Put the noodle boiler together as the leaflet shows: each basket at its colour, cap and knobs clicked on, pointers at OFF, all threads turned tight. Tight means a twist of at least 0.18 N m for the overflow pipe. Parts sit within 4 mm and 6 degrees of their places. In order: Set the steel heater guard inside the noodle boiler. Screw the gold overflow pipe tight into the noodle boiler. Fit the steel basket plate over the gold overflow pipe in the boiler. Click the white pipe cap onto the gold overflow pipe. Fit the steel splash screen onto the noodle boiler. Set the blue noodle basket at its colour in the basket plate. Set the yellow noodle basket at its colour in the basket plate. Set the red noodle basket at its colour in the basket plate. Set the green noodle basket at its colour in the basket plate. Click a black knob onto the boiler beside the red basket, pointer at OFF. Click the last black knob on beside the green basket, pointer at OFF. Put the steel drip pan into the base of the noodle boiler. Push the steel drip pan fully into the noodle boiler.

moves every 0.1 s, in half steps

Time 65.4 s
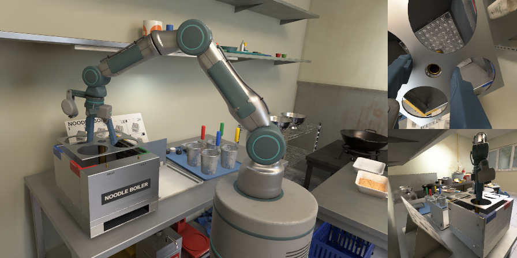C516 R409588485488599502401488502076e502487466

R504508498506500500500
R504510500506500500500
R504508502
R504508504
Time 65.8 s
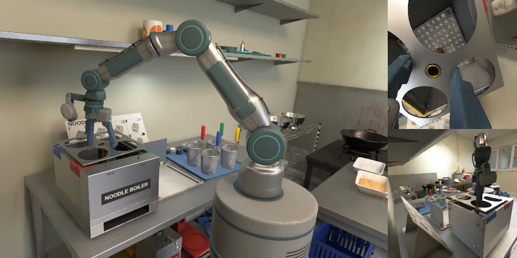C516 R409591485488599506401488501076e502488465

R504510504
R504510502
R504506494
R504502490
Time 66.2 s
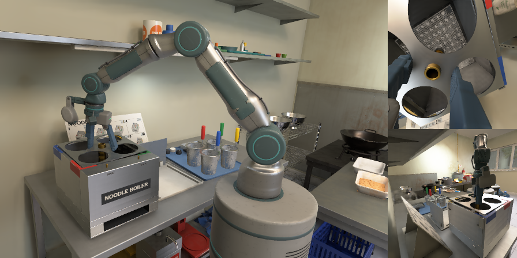C516 R409594485488599506401488501076e501488465

R502498490
R504500494
R504504494
R506510496498500498500
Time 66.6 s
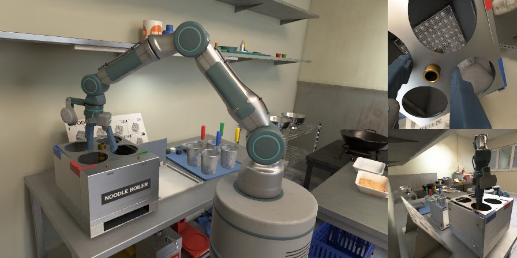C516 R409595484488599506401488502076e500488465

R504512496496500498500
R504512498494500498500
R504510500492500500500
R504508500494500500500
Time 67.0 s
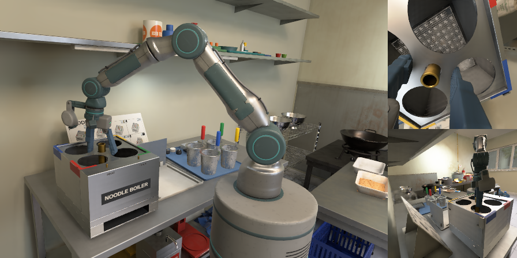C516 R409598484489599501401489502076e499490466

hold
hold
R504504500500500500514
hold
